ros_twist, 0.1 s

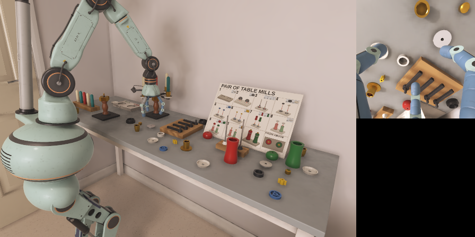R 356 -146 122, 0 0 -100, 99 12 0, 90, tips 0 -58 147, 45 25 147, -43 25 147. Base. Camera -415 -940 475, 74 58 -33, 63 -78 3

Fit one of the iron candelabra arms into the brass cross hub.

twist: {linear: {x: 0.039, y: -0.055, z: -0.028}, angular: {x: -0.02, y: -0.02, z: -0.07}}
gripper: {position: 0.071}
thumb: {thumb_x: 0.000, thumb_y: 0.029, thumb_z: 0.000}
index: {index_x: -0.027, index_y: -0.017, index_z: -0.040}
middle: {middle_x: 0.030, middle_y: -0.018, middle_z: -0.041}
cmd_vel: {linear: {x: 0.000, y: 0.000}, angular: {z: 0.00}}
